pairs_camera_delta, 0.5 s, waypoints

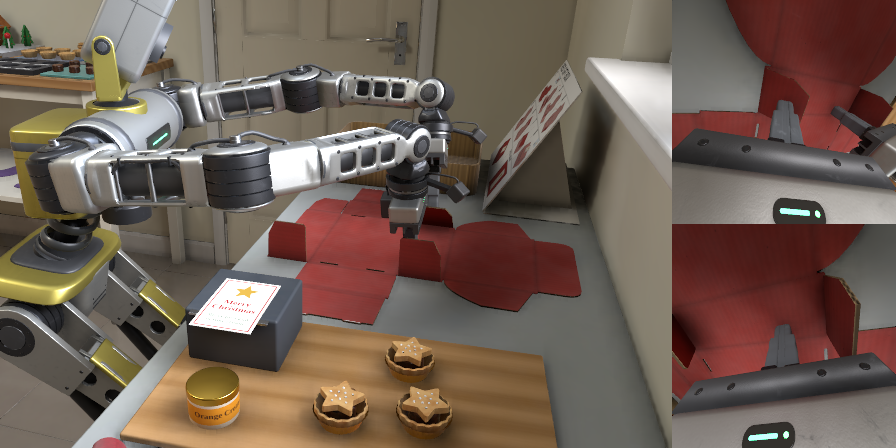R 130 51 1042, 10 86 50, -25 51 -82, 0. L 186 -37 1159, -1 100 3, -23 2 -97, 0. Base. Camera 480, 2 -92 -40

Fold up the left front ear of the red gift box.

R: position x=-101 y=-19 z=+20 rotation rx=+1.4 ry=-2.7 rz=+4.2 grip=+1 | L: position x=-66 y=-40 z=+68 rotation rx=+12.1 ry=+0.6 rz=+1.3 | base forward=+0 left=+0 turn_left=+0.0
